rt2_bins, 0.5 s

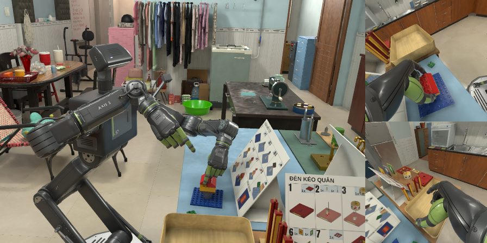R 526 -295 352, 50 41 -76, 64 -77 0, 54, tips 15 0 124, 14 94 125, 7 43 74, -10 40 66, -21 39 60. L 516 -39 95, -30 -8 -95, -24 97 0, 40, tips 15 -8 124, 15 -81 125, 6 -45 63, -10 -43 56, -22 -42 51. Base. Camera 850 -1145 739, -35 88 -33, 92 38 3

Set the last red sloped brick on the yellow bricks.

0 128 128 128 128 128 128 113 128 128 128 128 128 128 128 128 128 128 128 128 128 128 128 128 128 124 128 128 128 190 128 128 128 128 128 128 128 128 128 128 128 128 128 128 128 128 128 128
